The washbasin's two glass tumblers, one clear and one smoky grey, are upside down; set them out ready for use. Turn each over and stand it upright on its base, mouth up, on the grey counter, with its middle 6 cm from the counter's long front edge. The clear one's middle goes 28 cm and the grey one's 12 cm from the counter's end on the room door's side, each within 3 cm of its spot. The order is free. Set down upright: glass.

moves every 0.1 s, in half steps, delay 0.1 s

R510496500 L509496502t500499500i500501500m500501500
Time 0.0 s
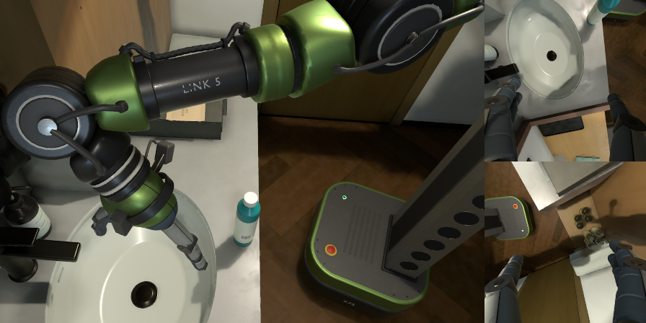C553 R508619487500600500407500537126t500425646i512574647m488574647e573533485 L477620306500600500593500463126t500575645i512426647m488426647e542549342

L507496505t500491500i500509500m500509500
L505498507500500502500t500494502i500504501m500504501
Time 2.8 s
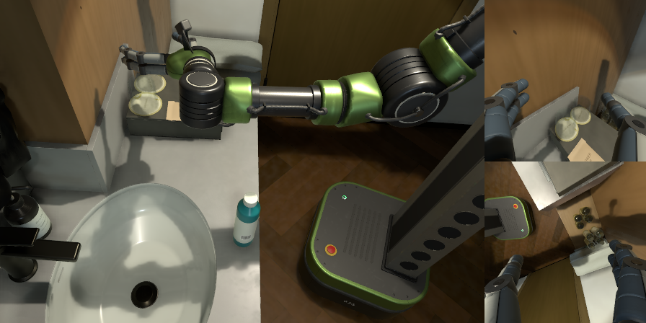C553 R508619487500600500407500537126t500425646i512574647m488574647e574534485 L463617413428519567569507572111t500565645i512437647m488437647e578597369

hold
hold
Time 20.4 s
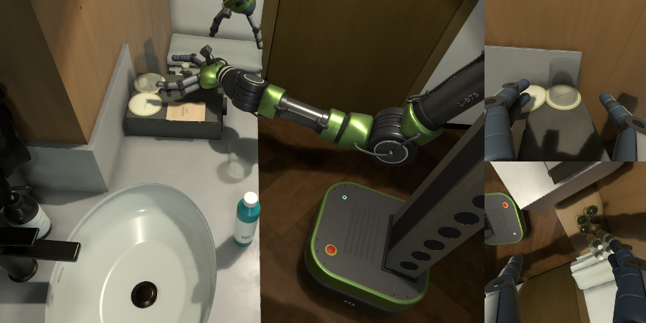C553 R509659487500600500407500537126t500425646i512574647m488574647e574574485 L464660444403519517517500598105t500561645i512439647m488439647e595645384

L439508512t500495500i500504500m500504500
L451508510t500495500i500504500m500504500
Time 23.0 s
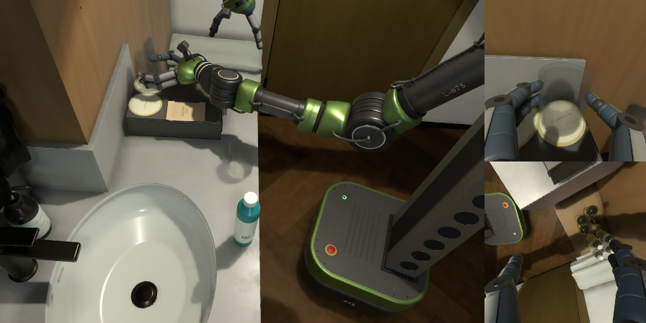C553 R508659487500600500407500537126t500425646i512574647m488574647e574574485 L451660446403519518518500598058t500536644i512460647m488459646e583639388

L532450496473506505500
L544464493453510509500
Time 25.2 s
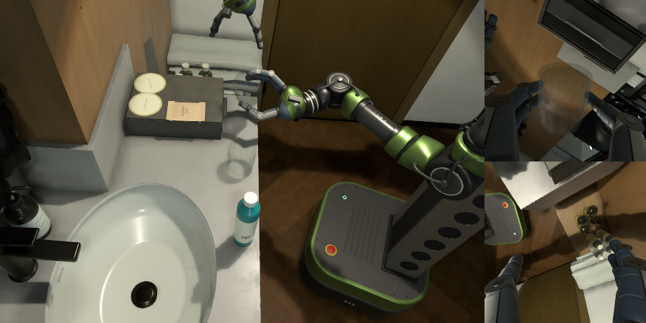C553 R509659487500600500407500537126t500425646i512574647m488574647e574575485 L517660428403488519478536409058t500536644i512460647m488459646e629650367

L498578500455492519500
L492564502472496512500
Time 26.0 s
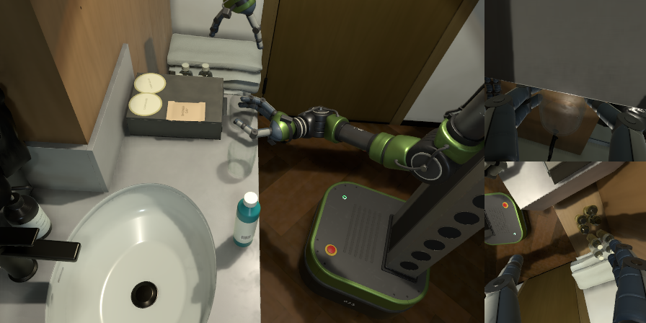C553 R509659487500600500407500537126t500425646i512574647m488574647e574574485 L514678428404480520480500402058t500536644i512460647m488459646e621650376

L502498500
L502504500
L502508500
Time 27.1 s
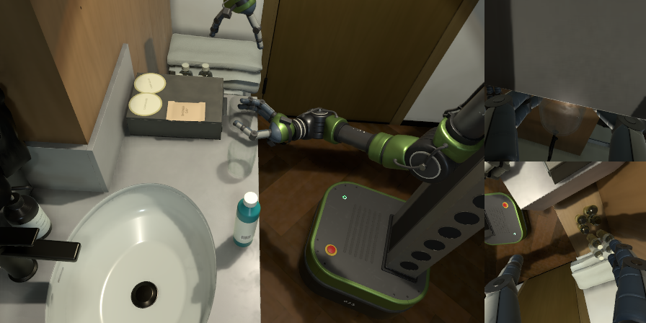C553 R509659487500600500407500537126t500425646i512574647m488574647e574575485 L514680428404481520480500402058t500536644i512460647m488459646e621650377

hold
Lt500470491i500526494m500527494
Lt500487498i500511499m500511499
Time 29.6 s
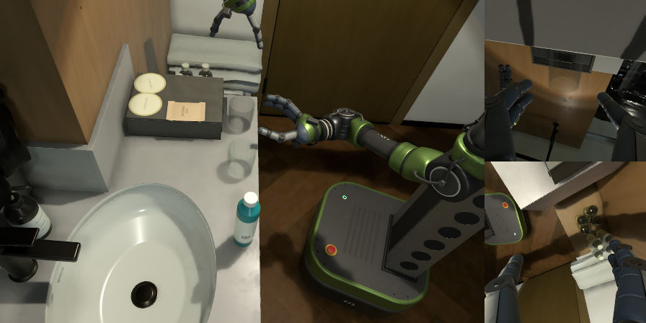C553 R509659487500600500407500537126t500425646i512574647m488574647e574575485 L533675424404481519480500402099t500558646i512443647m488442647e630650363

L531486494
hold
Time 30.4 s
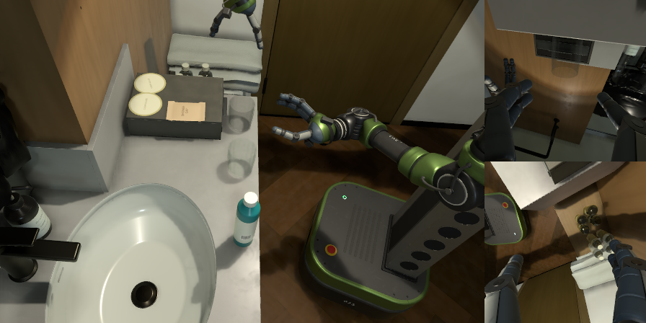C553 R509659487500600500407500537126t500425646i512574647m488574647e574575485 L540673423404481519480500402099t500558646i512443647m488442647e631649358

hold
hold
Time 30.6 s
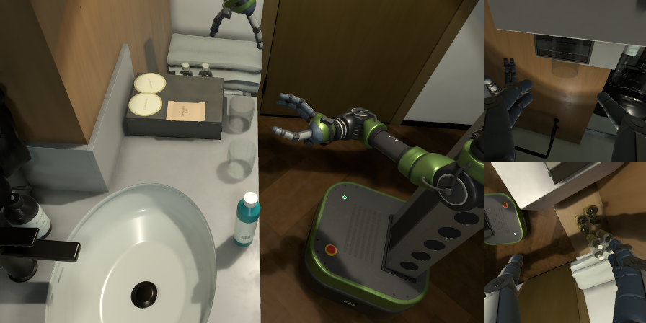C553 R509659487500600500407500537126t500425646i512574647m488574647e574575485 L540673423404481519480500402099t500558646i512443647m488442647e631649358

hold
hold
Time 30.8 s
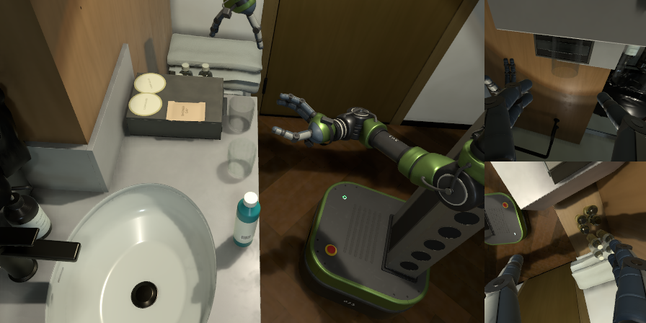C553 R509659487500600500407500537126t500425646i512574647m488574647e574575485 L540673423404481519480500402099t500558646i512443647m488442647e631649358

done
